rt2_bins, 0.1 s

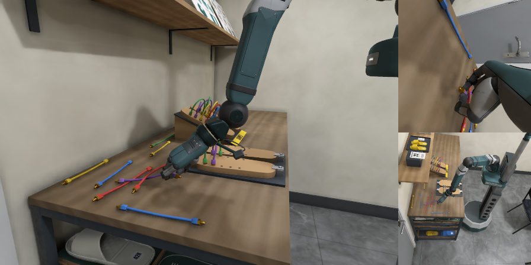R 578 335 31, 57 -18 -80, 29 96 -1, 2, tips 18 34 105, 19 58 107, 6 44 65. Base. Camera 219 822 307, 48 -84 -25, -87 -50 1

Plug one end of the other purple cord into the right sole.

0 127 128 145 129 130 124 255 128 128 128 128 128 128 128 128 129 128 128 128
